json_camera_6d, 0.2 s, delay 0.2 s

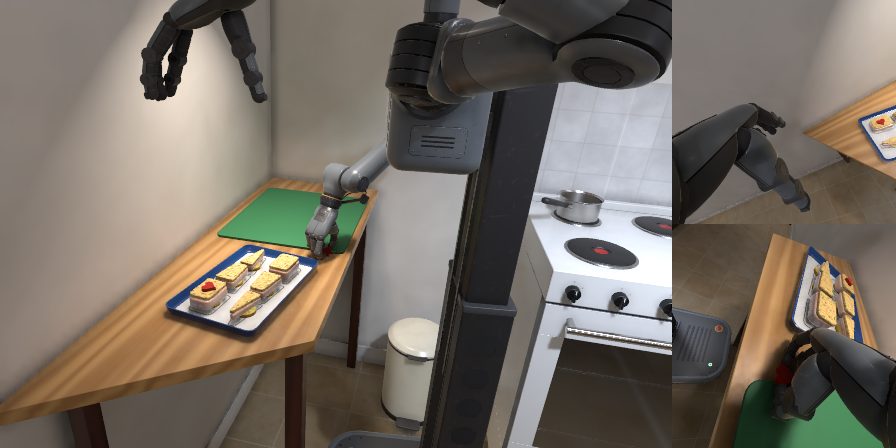R -30 83 1313, 5 82 57, -58 49 -65, 17, tips 17 22 107, 26 68 108, 6 44 73, -13 41 65. L -154 -166 563, -4 92 39, 100 7 -7, 96, tips 17 13 122, 29 -106 123, 6 -107 125, -18 -107 121. Base. Camera 603, 5 -92 -40
{"right": {"position": [-0.030, 0.083, 1.313], "rotation": [0.812, 0.300, -0.501, -0.582, 0.487, -0.652], "gripper": 0.017, "thumb": [0.017, 0.022, 0.107], "index": [0.026, 0.068, 0.108], "middle": [0.006, 0.044, 0.073], "ring": [-0.013, 0.041, 0.065]}, "left": {"position": [-0.154, -0.166, 0.563], "rotation": [0.089, -0.390, 0.917, 0.995, 0.071, -0.066], "gripper": 0.096, "thumb": [0.017, 0.013, 0.122], "index": [0.029, -0.106, 0.123], "middle": [0.006, -0.107, 0.125], "ring": [-0.018, -0.107, 0.121]}, "base": [0.000, 0.000, 0.000]}

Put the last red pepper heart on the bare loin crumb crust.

{"right": {"position": [-0.030, 0.073, 1.308], "rotation": [0.812, 0.296, -0.503, -0.582, 0.473, -0.661], "gripper": 0.012, "thumb": [0.017, 0.026, 0.106], "index": [0.026, 0.064, 0.107], "middle": [0.006, 0.044, 0.069], "ring": [-0.013, 0.041, 0.061]}, "left": {"position": [-0.154, -0.166, 0.563], "rotation": [0.087, -0.388, 0.918, 0.995, 0.071, -0.064], "gripper": 0.096, "thumb": [0.017, 0.013, 0.122], "index": [0.029, -0.106, 0.123], "middle": [0.006, -0.107, 0.125], "ring": [-0.018, -0.107, 0.121]}, "base": [0.000, 0.000, 0.000]}
